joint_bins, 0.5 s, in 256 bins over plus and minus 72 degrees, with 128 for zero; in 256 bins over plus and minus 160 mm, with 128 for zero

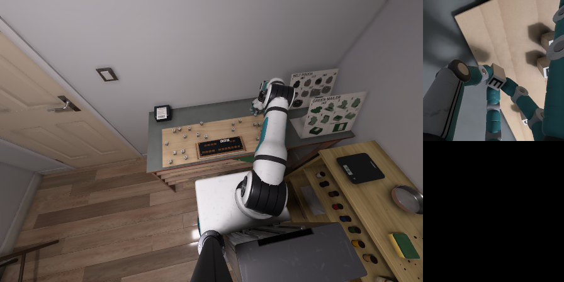R joints 26 72 55 0 52 -132, 685 -306 886, 0 0 -100, -28 96 0, 14, tips 0 -15 146, 101 -33 139, 9 13 147, -8 11 146, -105 -34 136. Torso joints 818. Base. Head -10 60. Camera 10 173 1748, 49 -9 -87, -17 -98 0

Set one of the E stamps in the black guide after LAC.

122 101 173 129 110 196 0 128 131 127 127 129 129 127 126 127 129 127 127 130 129 130 128 128 128 128 128 128
